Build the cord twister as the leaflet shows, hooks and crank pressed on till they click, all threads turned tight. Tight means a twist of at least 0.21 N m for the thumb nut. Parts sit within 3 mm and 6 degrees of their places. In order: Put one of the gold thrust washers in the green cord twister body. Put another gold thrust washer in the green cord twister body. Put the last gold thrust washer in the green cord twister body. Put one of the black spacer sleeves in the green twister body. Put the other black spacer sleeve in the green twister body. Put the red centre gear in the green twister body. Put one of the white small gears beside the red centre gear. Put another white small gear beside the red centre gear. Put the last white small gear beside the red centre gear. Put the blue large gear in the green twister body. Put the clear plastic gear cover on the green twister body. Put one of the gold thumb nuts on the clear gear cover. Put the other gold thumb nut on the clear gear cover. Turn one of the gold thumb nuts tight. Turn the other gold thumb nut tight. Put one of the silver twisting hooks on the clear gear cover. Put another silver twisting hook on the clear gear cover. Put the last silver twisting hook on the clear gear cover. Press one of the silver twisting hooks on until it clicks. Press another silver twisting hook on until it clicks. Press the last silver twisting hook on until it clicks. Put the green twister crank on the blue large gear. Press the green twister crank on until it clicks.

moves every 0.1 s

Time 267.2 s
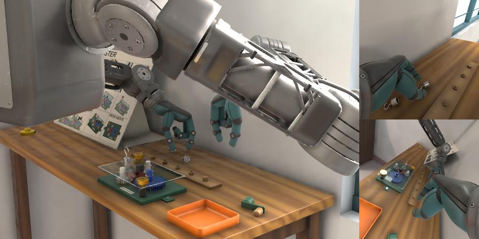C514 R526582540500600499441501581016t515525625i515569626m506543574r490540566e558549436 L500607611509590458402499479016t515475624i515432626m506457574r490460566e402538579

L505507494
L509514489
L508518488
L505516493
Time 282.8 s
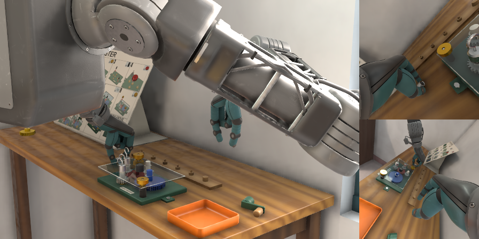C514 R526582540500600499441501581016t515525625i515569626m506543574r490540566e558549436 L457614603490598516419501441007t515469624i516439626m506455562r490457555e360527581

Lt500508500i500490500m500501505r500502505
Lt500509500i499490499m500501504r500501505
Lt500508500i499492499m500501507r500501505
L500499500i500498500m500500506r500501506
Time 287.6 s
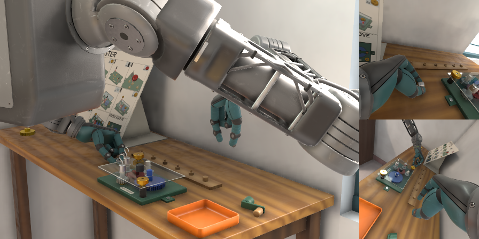C514 R526582540500600499441501581016t515525625i515569626m506543574r490540566e558549436 L456614604547565441422499438005t516468624i516441626m507456568r490460560e351542571

L503490499502501500500
L507481497505501502500m500500497r500499498
L515477493511502505500
L522478489516504507500m500500497r500499498
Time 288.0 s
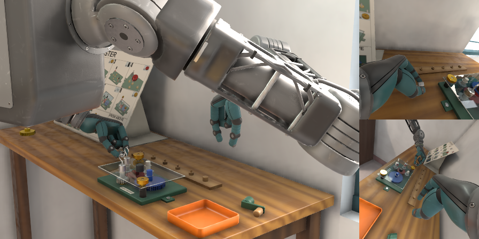C514 R526582540500600499441501581016t515525625i515569626m506543574r490540566e558549436 L459609602544571445421501439005t515468624i516441626m507456565r490459558e350538572

L527479487518504507500m500499498
L526480487518504508500t501490497r500499499
L524481487517504507500t501488496i502512496r500499499e517466518
L523482488517504507500t501486496i502513495e518468516
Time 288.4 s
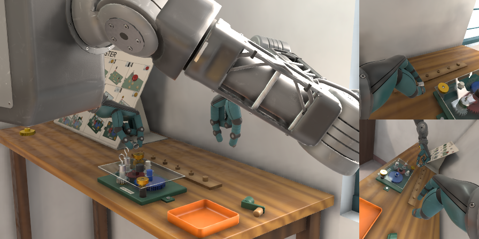C514 R526582540500600499441501581016t515525625i515569626m506543574r490540566e558549436 L470601597531588465417508445005t515467624i516441626m507455563r490457556e355526579

L523483488517504507500t502484495i503515494e519480512
L525483486517504508500t502483494i503517493e517492508
L525483486518503508500t502485495i503515495e519501506
L525483486519503508500t501490497i501509497e522502506
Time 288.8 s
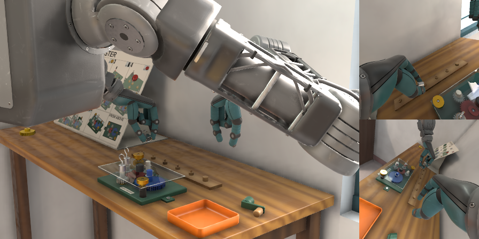C514 R526582540500600499441501581016t515525625i515569626m506543574r490540566e558549436 L480594593520597486413511452004t515467624i516441626m507455563r490457556e362521583

L522487485519504508500t501491498i501508498e523502506
L518490483519504508500e523503505
L512495483519504507500i501509497e521502504
L507498483519504507500t501492498i501510497e520502503
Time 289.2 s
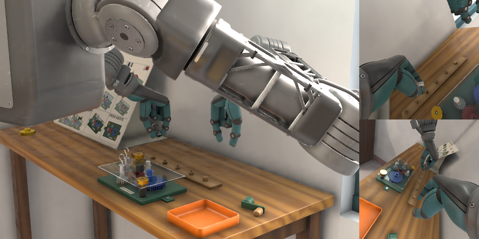C514 R526582540500600499441501581016t515525625i515569626m506543574r490540566e558549436 L486591588510599509410513459005t515467624i516440626m507455563r490457556e371522585

L503502484519504508500
L501504484519504508500
L499506484519504508500
L497508484518504508500
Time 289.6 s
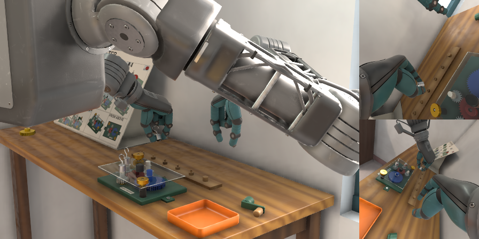C514 R526582540500600499441501581016t515525625i515569626m506543574r490540566e558549436 L486592582500593538406512469005t516468624i516441626m507455563r490457556e379524585

L496509483518504508500
L495511483519504508500
L494511482519504508500e524508498
L493512483519503508500e526508497
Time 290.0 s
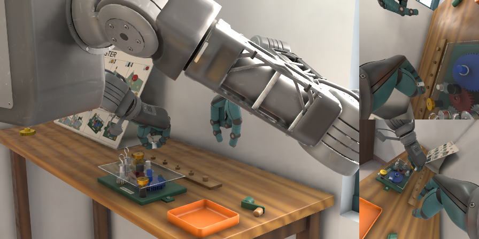C514 R526582540500600499441501581016t515525625i515569626m506543574r490540566e558549436 L483596576493579560403509477005t516468624i516441626m507455563r490457556e388528585

L493512484518503508500t501490497
L494512484518503508500t501488496i502512496
L495510486516503507500t501490497i502510497
L496508489512503506500t501492498
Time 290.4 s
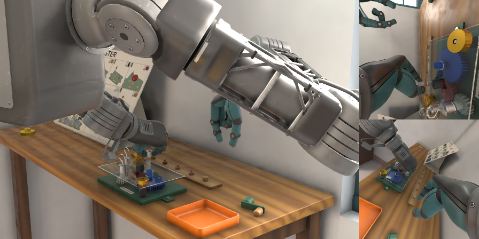C514 R526582540500600499441501581016t515525625i515569626m506543574r490540566e558549436 L481599570488562578402503483005t516467624i516440626m507455563r490457556e398532582

L497505493507502504500t501491498
Lt500492498
Li501509497
hold
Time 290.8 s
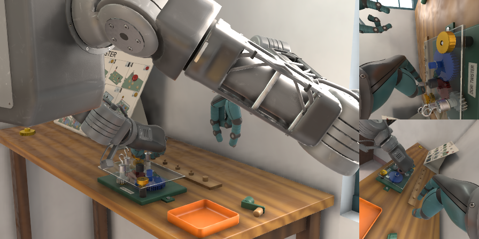C514 R526582540500600499441501581016t515525625i515569626m506543574r490540566e558549436 L480600569488558580401501484005t516468625i516441626m507455563r490457556e400533581

hold
L500501500504500499500
L500503500509500497500
L500507499510500497500e511508495
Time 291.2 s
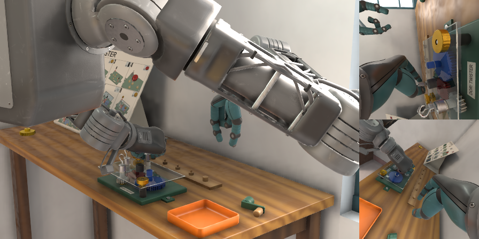C514 R526582540500600499441501581016t515525625i515569626m506543574r490540566e558549436 L480601569489552585401505484005t515468624i516441626m507455563r490457556e402535581

L500512499e509507495
L500511500
L500507500t502491497
Lt505489497i501511497
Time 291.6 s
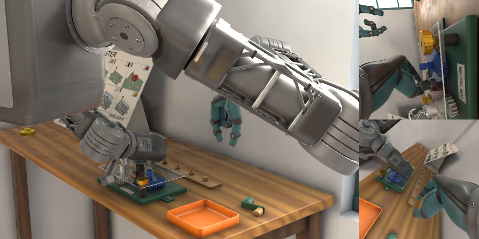C514 R526582540500600499441501581016t515525625i515569626m506543574r490540566e558549436 L480604569490549586401506485005t512468624i516441626m507455563r490457556e404537579

Lt506487496i502512496
Lt505485495i502514495
Lt503487496i502512495
Lt503485496i502515495
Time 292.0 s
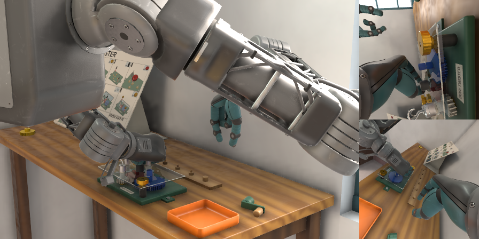C514 R526582540500600499441501581016t515525625i515569626m506543574r490540566e558549436 L480604569490550586401506485005t515467624i516441625m507455563r490457556e404537579

Lt503483495i503517494
L500499500t503481494i503519493
L500495500
L500490500
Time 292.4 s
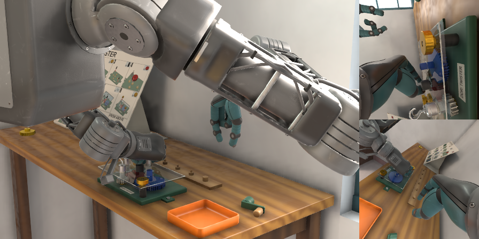C514 R526582540500600499441501581016t515525625i515569626m506543574r490540566e558549436 L480603569490550586401506485004t516467624i516441626m507455563r490457556e404536580

L500488500t502487496i502513496
L500489500t501492497i501509497
L500494500
Lt500492498
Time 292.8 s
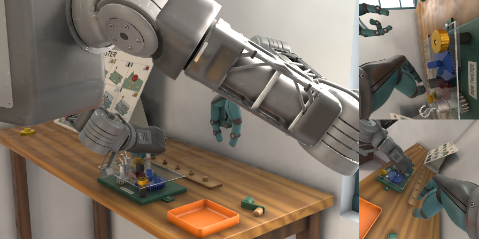C514 R526582540500600499441501581016t515525625i515569626m506543574r490540566e558549436 L480599569490550586401506485005t517468624i516441626m507455563r490457556e403535580

hold
hold
L499494502496499497500
L497488505492497495500
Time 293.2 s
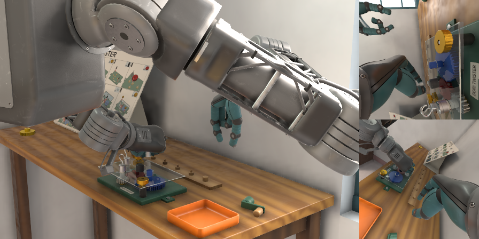C514 R526582540500600499441501581016t515525625i515569626m506543574r490540566e558549436 L480599569490552585402507484005t516468625i516441626m507455563r490457556e402534581

L495482509487496494500e477486509
L494480510484496493500e471483510
L494480511482496491500e467484508
L493483512482495491500
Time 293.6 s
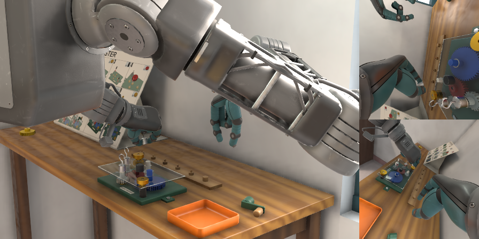C514 R526582540500600499441501581016t515525625i515569626m506543574r490540566e558549436 L478591573492571570404514475005t516468625i516441626m507455563r490457556e391529584

L493486513482495491500
L493488513482495491500
L492492514482496491500
L492495514482496491500
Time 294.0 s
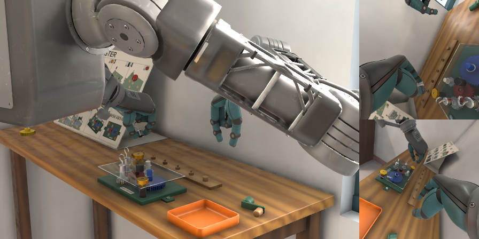C514 R526582540500600499441501581016t515525625i515569626m506543574r490540566e558549436 L475588578498587549408518465005t516468625i516441626m507455563r490457556e376525585

L491498515482496491500
L491501515482495491500e469491495
L490505516482495492500
L491507516482495492500
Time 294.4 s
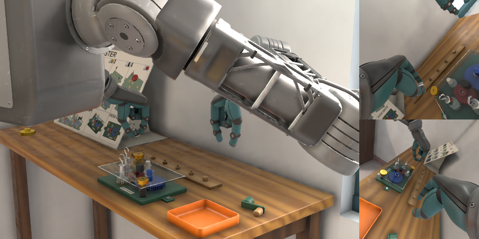C514 R526582540500600499441501581016t515525625i515569626m506543574r490540566e558549436 L472588582506596529413519455005t516468625i516441626m507455563r490457556e363522583

L490511517482496491500t499490497
L489513517482496491500
L489515517482495491500t500489497
L490516517482495491500t501491497
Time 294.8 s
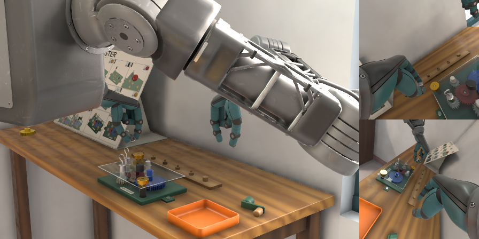C514 R526582540500600499441501581016t515525625i515569626m506543574r490540566e558549436 L468594589519598501419516444005t515468624i516441626m507455563r490457556e354521579

L489517517481495491500
L489517517481496491500
L489517517482496491500
L490516516483496492500
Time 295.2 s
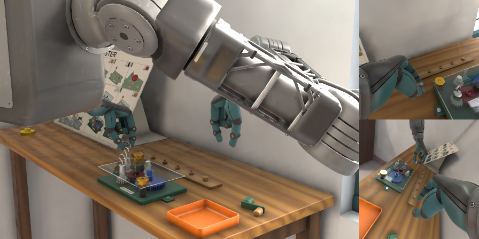C514 R526582540500600499441501581016t515525625i515569626m506543574r490540566e558549436 L464601595531592478424510436005t515468624i516441626m507455563r490457556e350521578

L492512513487496494500
L495508509491497496500
L496506505494498497500
L497506504494499497500e510486507
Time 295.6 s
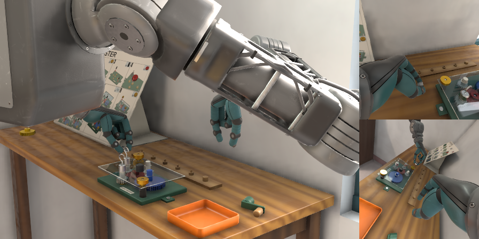C514 R526582540500600499441501581016t515525625i515569626m506543574r490540566e558549436 L462604597538587468427507432005t515468624i516441626m507455563r490457556e351519579

L499507501493500497500e520474512
L497506506494499497500e530465515
L495505512495497497500e524475510
Re500499501 L493506511494497498500e511491504
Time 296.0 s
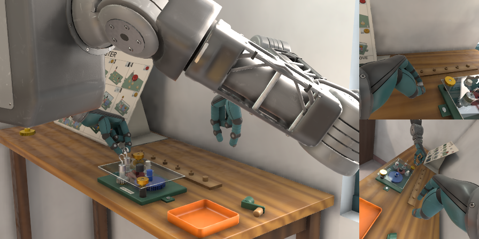C514 R526582540500600499441501581016t515525625i515569626m506543574r490540566e558549436 L461606600543582462429505430005t515468624i516441626m507455563r490457556e360508583

L493509506492498498500e506503501
L494509504492498497500
L495508506492498496500
L495509508491498496500
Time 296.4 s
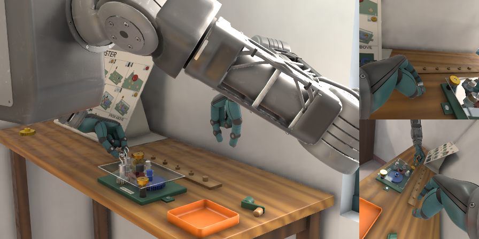C514 R526582540500600499441501581016t515525625i515569626m506543574r490540566e558549436 L459609602548575454431500427005t515468624i516441626m507455563r490457556e362509584

L496507506493498497500
L498503503
hold
L500500501500500500500
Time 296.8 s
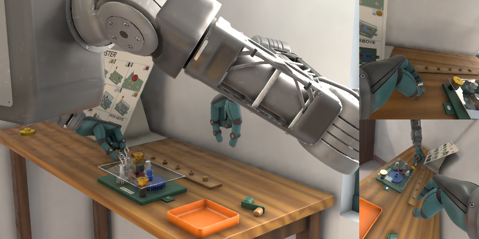C514 R526582540500600499441501581016t515525625i515569626m506543574r490540566e558549436 L458611603550572451432498426005t515468624i516441626m507455563r490457556e365509585

hold
hold
L501502499500502500500e500504500
L501504499501503500500
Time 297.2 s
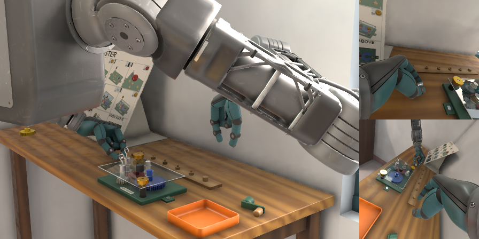C514 R526582540500600499441501581016t515525625i515569626m506543574r490540566e558549436 L458611604549572451431498428005t515468624i516441626m507455563r490457556e365510585

L501506500
L501505500501501500500
hold
L500502500
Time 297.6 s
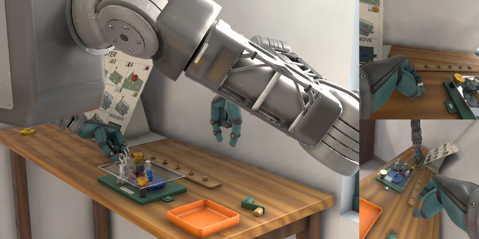C514 R526582540500600499441501581016t515525625i515569626m506543574r490540566e558549436 L458613603549572451430498429005t515468624i516441626m507455563r490457556e366512585

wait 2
Lt501493498i501507498
Lt500498499i500502499
Lt500501500i500499500
Lt500503500i500497500
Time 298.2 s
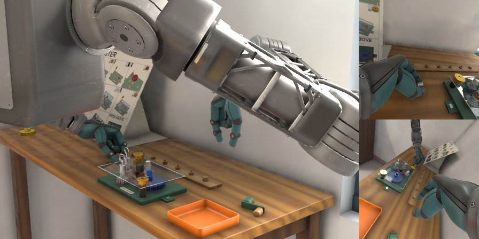C514 R526582540500600499441501581016t515525625i515569626m506543574r490540566e558549436 L458613604549572451430498429007t515469624i515440626m507455563r490457556e366512585

Lt500505500i499495500
Lt500508500i499491499m500502503r500502504
Lt500504500i500494499m500501503r500501505
Li500497500m500501507r500501505
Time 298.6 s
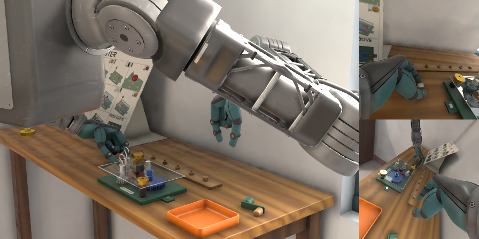C514 R526582540500600499441501581016t515525625i515569626m506543574r490540566e558549436 L458613604549572451430498429017t515476624i515432625m507456565r490459559e366512585

L499498501m500500506r500501506e497499499
L496490503m499500506r500501505e492494498
L493483505499501500500m499500504r500501504e488491497
L491486505498504497500
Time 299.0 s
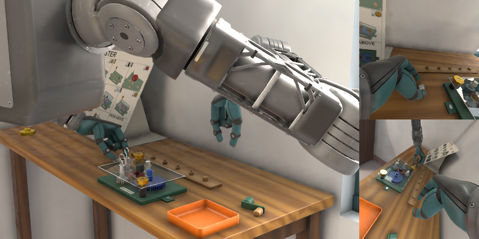C514 R526582540500600499441501581016t515525625i515569626m506543574r490540566e558549436 L457611604549572451430499429016t515475624i515431626m506457572r490459565e363510584

L491496503496508495500m500500502
L493503501496508494500e505509501
L495504499496507496500e502512500
L496503499498504498500e501508500
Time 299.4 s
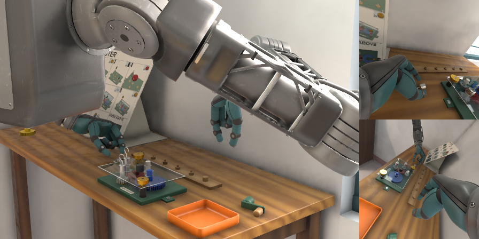C514 R526582540500600499441501581016t515525625i515569626m506543574r490540566e558550436 L454609605548567443424500435016t515475624i515431626m506457574r490460566e364512584

hold
hold
hold
L507505497
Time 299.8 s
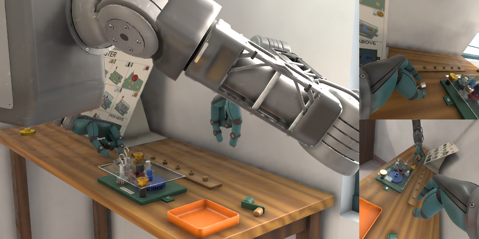C514 R526582540500600499441501581016t515525625i515569626m506543574r490540566e558549436 L454609605547566441422500437016t515475624i515431626m506457574r490460566e364513584

L513509496e505512500
L513513495e504517499
L507513497e501516498
L502509499e501510499
